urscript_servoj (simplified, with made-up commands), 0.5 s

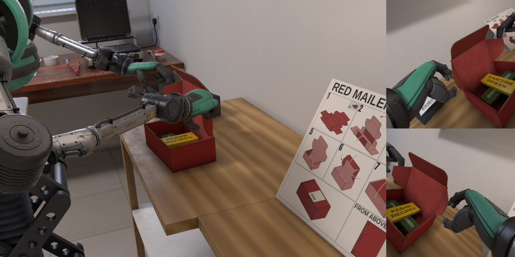R joints 14 57 -32 116 55 -18 11, 490 -127 153, 33 46 -82, 76 38 52, 38, tips 16 24 123, 23 77 125, 6 77 124, -10 40 63, -21 39 57. L joints 22 77 -50 123 -15 -15 95, 465 181 151, 39 -40 -83, -82 25 -51, 26, tips 16 -32 122, 23 -72 125, 6 -73 123, -10 -40 63, -21 -39 57. Torso joints 305. Base. Camera 178 -1133 543, 25 90 -36, 95 -30 -8
right: servoj([0.2428, 0.9932, -0.5606, 2.0227, 0.9666, -0.3225, 0.1870])
right: rq_move(154)
right: set_thumb([0.016, 0.024, 0.123])
right: set_index([0.023, 0.077, 0.125])
right: set_middle([0.006, 0.077, 0.124])
right: set_ring([-0.010, 0.040, 0.063])
right: set_little([-0.021, 0.039, 0.057])
left: servoj([0.3857, 1.3428, -0.8733, 2.1533, -0.2532, -0.2553, 1.6598])
left: rq_move(187)
left: set_thumb([0.016, -0.032, 0.122])
left: set_index([0.023, -0.072, 0.125])
left: set_middle([0.006, -0.073, 0.123])
left: set_ring([-0.010, -0.040, 0.063])
left: set_little([-0.021, -0.039, 0.057])
set_torso([0.305])
set_base([0.000, 0.000, 0.0000])

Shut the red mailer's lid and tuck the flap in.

right: servoj([0.5343, 1.0505, -0.7766, 1.8827, 1.6020, -0.3818, -0.2616])
right: rq_move(103)
right: set_thumb([0.015, 0.011, 0.124])
right: set_index([0.023, 0.083, 0.125])
right: set_middle([0.006, 0.083, 0.126])
right: set_ring([-0.010, 0.040, 0.066])
right: set_little([-0.021, 0.039, 0.059])
left: servoj([1.1289, 1.3621, -1.5624, 2.0293, 0.3286, -0.0298, 1.2686])
left: rq_move(104)
left: set_thumb([0.015, -0.011, 0.124])
left: set_index([0.023, -0.083, 0.125])
left: set_middle([0.006, -0.083, 0.126])
left: set_ring([-0.010, -0.040, 0.066])
left: set_little([-0.021, -0.039, 0.060])
set_base([0.000, 0.000, -0.0001])
